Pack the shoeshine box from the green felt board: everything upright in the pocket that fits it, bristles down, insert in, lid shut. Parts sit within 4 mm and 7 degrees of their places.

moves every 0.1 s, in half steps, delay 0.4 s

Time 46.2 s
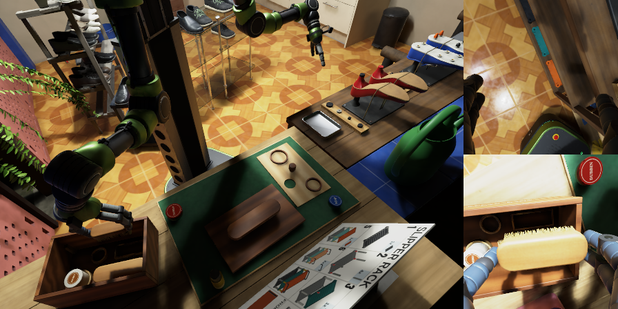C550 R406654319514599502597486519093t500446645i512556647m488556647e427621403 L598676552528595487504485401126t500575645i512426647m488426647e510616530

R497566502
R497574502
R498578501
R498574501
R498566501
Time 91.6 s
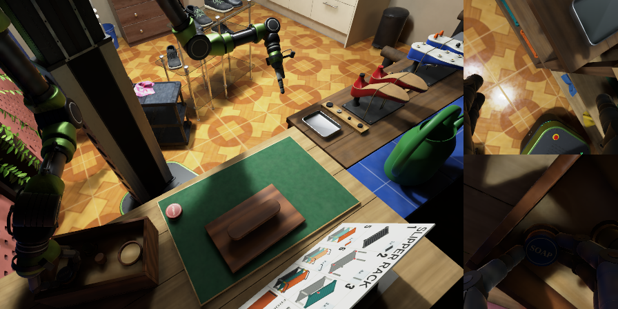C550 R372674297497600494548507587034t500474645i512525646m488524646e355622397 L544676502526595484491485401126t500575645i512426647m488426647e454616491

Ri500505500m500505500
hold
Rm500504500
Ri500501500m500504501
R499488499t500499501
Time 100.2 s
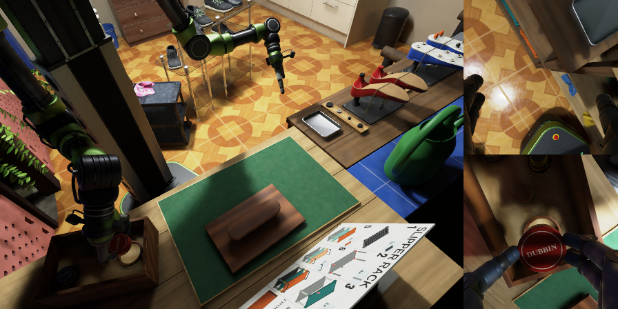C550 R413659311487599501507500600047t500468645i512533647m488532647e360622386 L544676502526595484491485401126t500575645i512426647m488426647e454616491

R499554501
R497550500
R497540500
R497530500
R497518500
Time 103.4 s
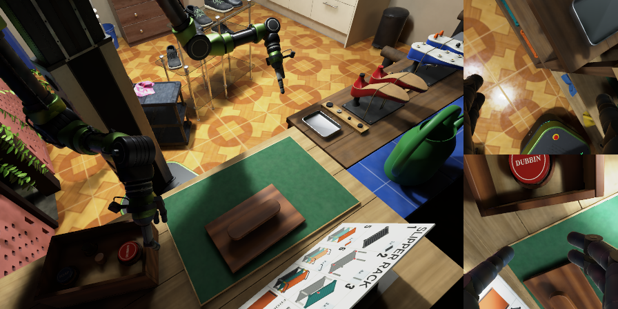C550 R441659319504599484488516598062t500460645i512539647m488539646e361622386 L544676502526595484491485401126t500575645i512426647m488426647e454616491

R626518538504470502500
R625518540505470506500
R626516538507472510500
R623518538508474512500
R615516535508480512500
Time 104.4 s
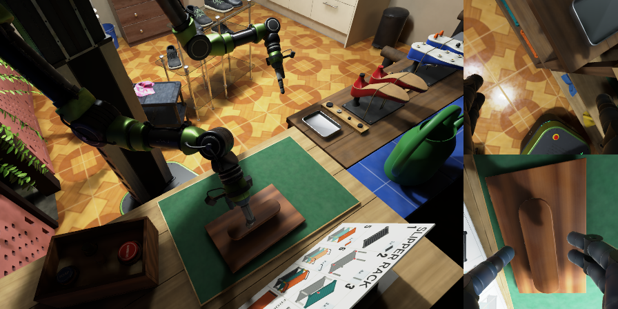C550 R496668334506599491449511585062t500460645i512539647m488539646e397613377 L544676502526595484491485401126t500575645i512426647m488426647e454616491

hold
hold
R499516499t500496500i500504499m500504500
R497534497t500495500i500505499m500505500
R496550498i500505500
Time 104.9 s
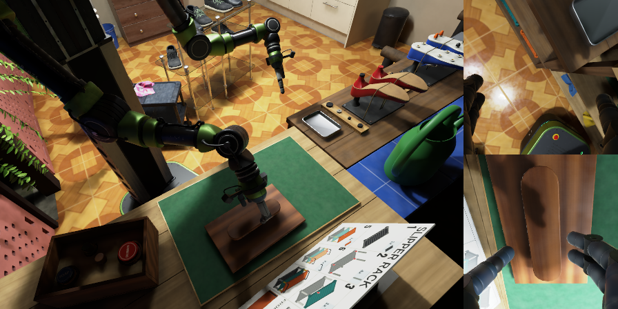C550 R503669337505600493445509583062t500460645i512539647m488539646e407608376 L544676502526595484491485401126t500575645i512426647m488426647e454616491

R496556498
R497552500500500500500
R497542500
R497526500
hold
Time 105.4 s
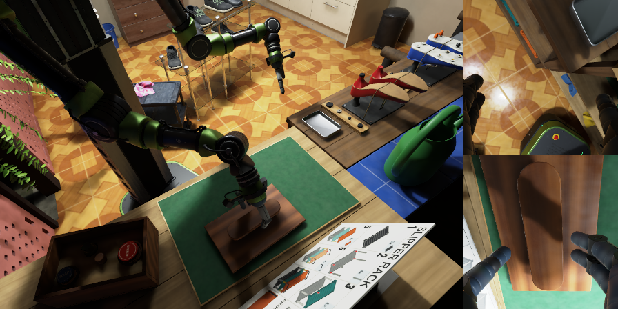C550 R503675336505600493445509583071t500456645i512543646m488543647e408607376 L544676502526595484491485401126t500575645i512426647m488426647e454616491

hold
R497498500
hold
hold
hold
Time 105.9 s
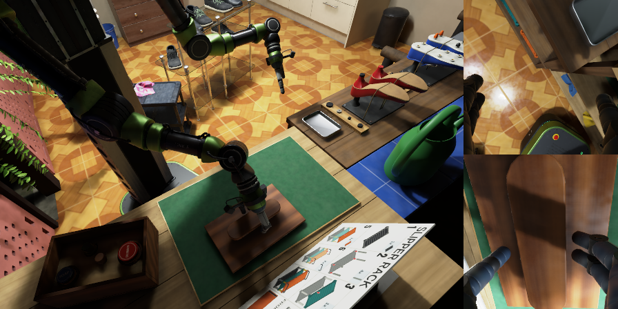C550 R503682336505600493445509583072t500455645i512544647m488544646e410606375 L544676502526595484491485401126t500575645i512426647m488426647e454616491

Rt500505500i500496500m500496500
Ri500495500m500495500
Rt500505500m500495500
Rt500505500i500495500m500495500
Rt500505500i500495500m500495500
Rt500505500i500495500m500495500
Rt500505500i500495500m500495500
Rt500505500i500495500m500495500
Rt500505500i500499500m500501500
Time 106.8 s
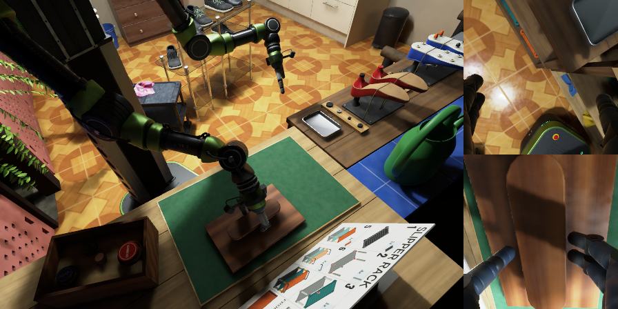C550 R503682336505600493445509583060t500461645i512539647m488538647e409606375 L544676502526595484491485401126t500575645i512426647m488426647e454616491

Rt500505500m500501500
Rt500505499i500495499m500495499
Rt500516496i500484497m500484497
Rt500527490i500475494m500475494
Rt500529489i500474493m500474493
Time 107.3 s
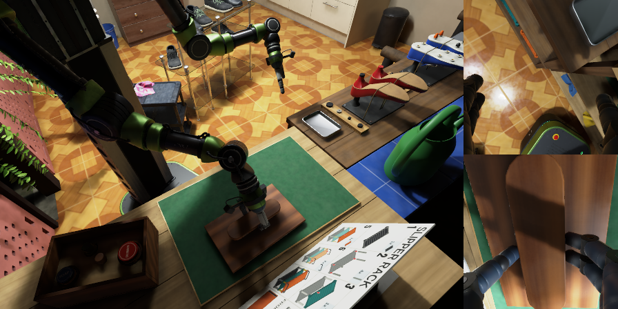C550 R503682337505600493445509583050t500468645i512535647m488535647e409606375 L544676502526595484491485401126t500575645i512426647m488426647e454616491

R497494500t500530488i500473492m500474493
R497476500m500474493
R496452498
R490422495499502499500
R478398494500504500500
R454392489500508500500
R430396481500510500500
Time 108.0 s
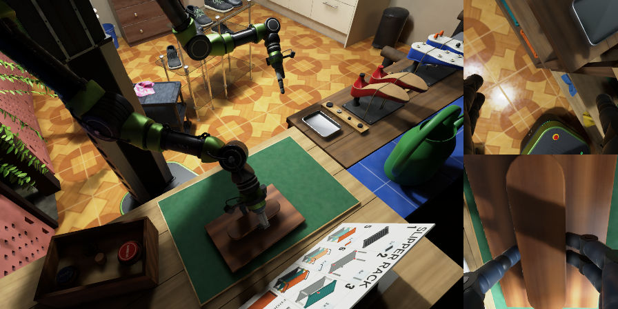C550 R503682336504600493445508583046t500470645i512533647m488533646e409606375 L544676502526595484491485401126t500575645i512426647m488426647e454616491

R407414474500510500500
R395428470500510500500
R385444468501512501500
R380454465501512501500
R374466465501514501500
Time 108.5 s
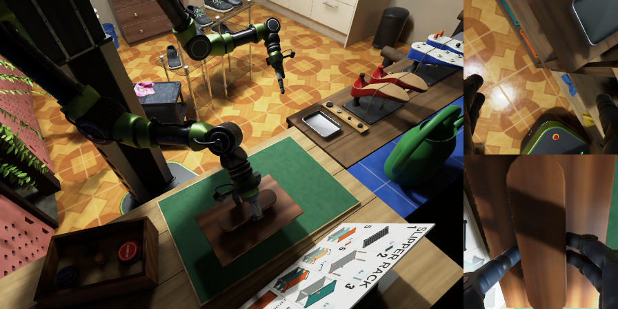C550 R497663335505600492449509585046t500470644i512533647m488533646e401611376 L544676502526595483491485401126t500575645i512426647m488426647e454616491

R374474465499514501500
R372478463499514501500
R372480463499514501500
R372482463500514500500
R372482463500514500500
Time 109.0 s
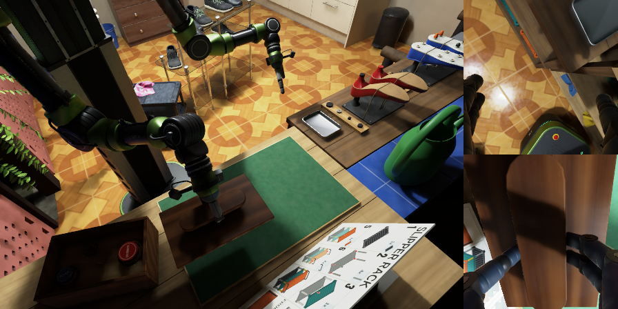C550 R473651328504600493456508589046t500471644i512533647m488533646e384618378 L544676502526595483491485401126t500575645i512426647m488426647e454616491

R372482463500514500500
R374482465500514503500
R374482465500512503500
R374482465499512501500
R374482465499512501500
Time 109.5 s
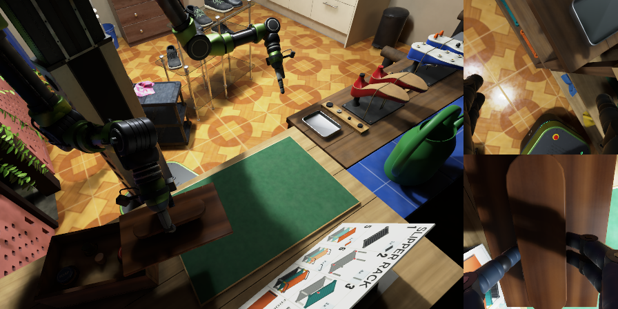C550 R446647321504600492466509593046t500471644i512533647m488533646e366622383 L544676502526595483491485401126t500575645i512426647m488426647e454616491

R374484465500512500500
R375490466500510500500
R381500466499508501500
R402518474499506501500
R427532481
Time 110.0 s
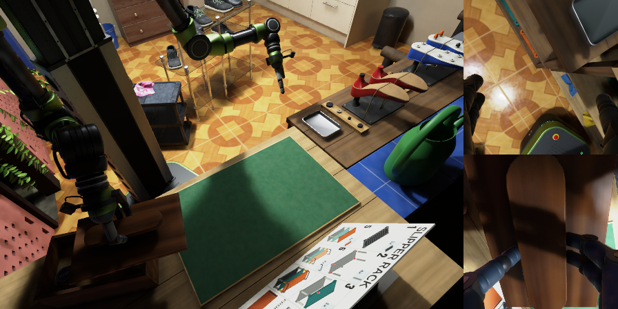C550 R418644314502600492474509596046t500471644i512533647m488533646e355622391 L544676502526595483491485401126t500575645i512426647m488426647e454616491

R458528490
R480514496500502500500
R493502498
hold
hold
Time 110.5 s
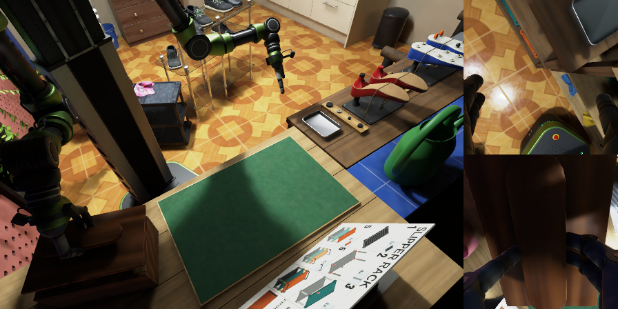C550 R395646308502600492480509598046t500471644i512533647m488533646e351621401 L544676502526595484491485401126t500575645i512426647m488426647e454616491

hold
R497512500501500501500
R499526499
R499536499503500500500
R499532501503500500500
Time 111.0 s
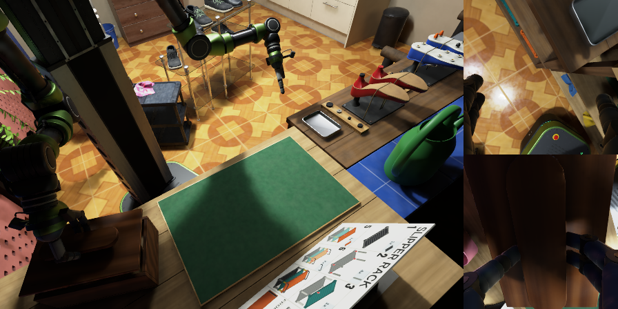C550 R393648307502600492481509598046t500471644i512533647m488533646e351621403 L544676502526595484491485401126t500575645i512426647m488426647e454616491

R499520501
hold
R497500500
hold
hold
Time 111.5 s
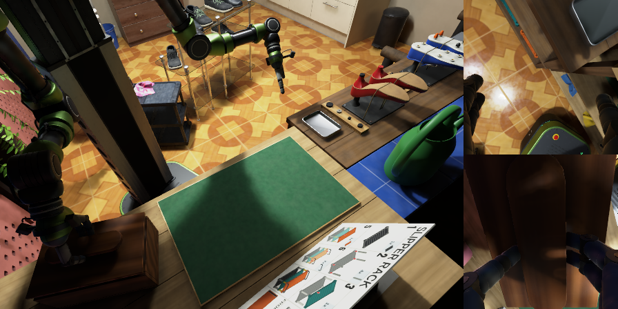C550 R393655307501600493481507598046t500471644i512533647m488533646e351621403 L544676502526595484491485401126t500575645i512426647m488426647e454616491

R497504500
R496510501
R496514501
R497512500
R497506500
hold
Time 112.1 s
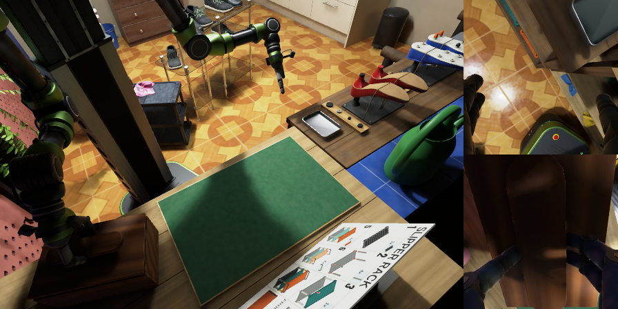C550 R393656307501600493481507598046t500471644i512533647m488533646e351620403 L544676502526595484491485401126t500575645i512426647m488426647e454616491

hold
R497502500t500522493i500479495m500479495
Rt500508498i500493499m500493499
Rt500499500i500501500m500501500
Rt500498500i500502500m500502500
Rt500497500i500503500m500503500
Rt500496500i500504500m500504500
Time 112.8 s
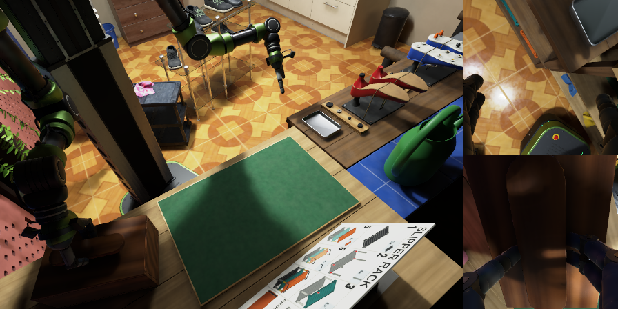C550 R393659307501600493481507598046t500471644i512533647m488534646e350620404 L544676502526595484491485401126t500575645i512426647m488426647e454616491

Rt500493500i500505500m500505500
Rt500494501i500502500m500503500
Rm500501500
Rm500499500
R499496501
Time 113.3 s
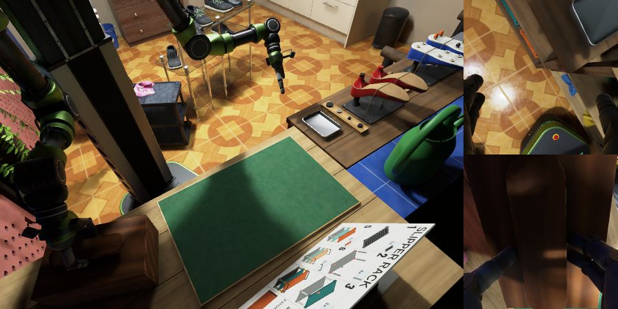C550 R393659307501600493481507598055t500466645i512537647m488538646e350620404 L544676502526595484491485401126t500575645i512426647m488426647e454616491

R499478501
R497456500
R496426501
R494404508
R489388521
R483388532
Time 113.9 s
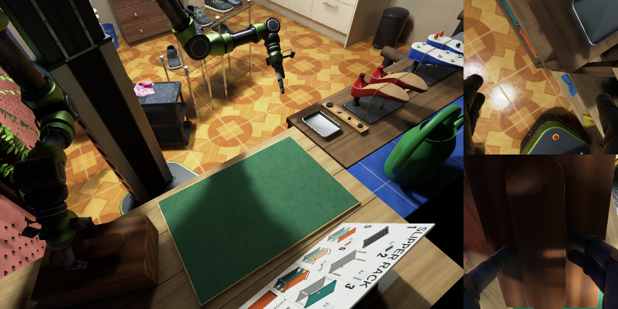C550 R393658307501600493481507598061t500460645i512539647m488539646e350620404 L544676502526595484491485401126t500575645i512426647m488426647e454616491

R477406543
R477430546
R482460533
hold
R496496504
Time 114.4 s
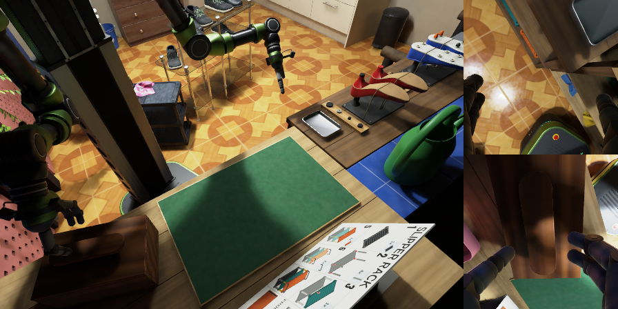C550 R392638310501600493481507598061t500460645i512539647m488539646e352621401 L544676502526595484491485401126t500575645i512426647m488426647e454616491

hold
hold
hold
hold
hold
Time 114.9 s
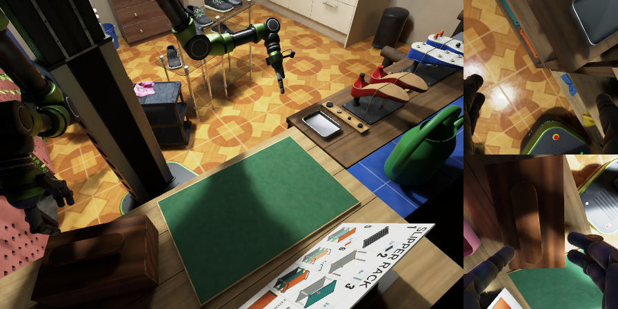C550 R389629316501600493481507598061t500460645i512539647m488539646e351621402 L544676502526595484491485401126t500575645i512426647m488426647e454616491

hold
hold
hold
hold
hold
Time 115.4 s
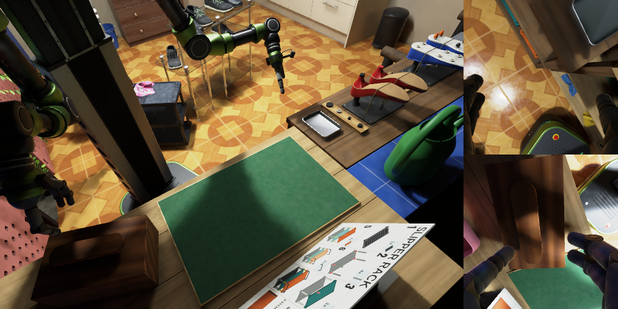C550 R389629316501600493481507598061t500460645i512539647m488539646e351621402 L544676502526595484491485401126t500575645i512426647m488426647e454616491

hold
hold
hold
hold
hold
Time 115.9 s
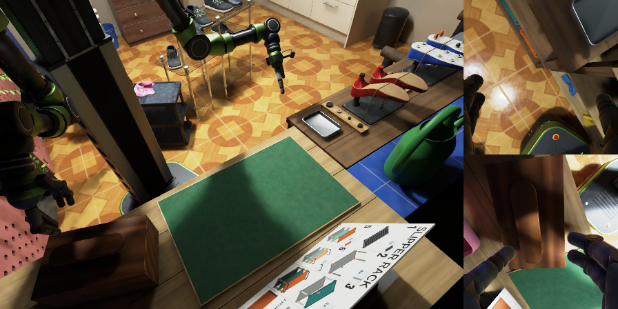C550 R389629316501600493481507598061t500460645i512539647m488539646e351621402 L544676502526595484491485401126t500575645i512426647m488426647e454616491

done
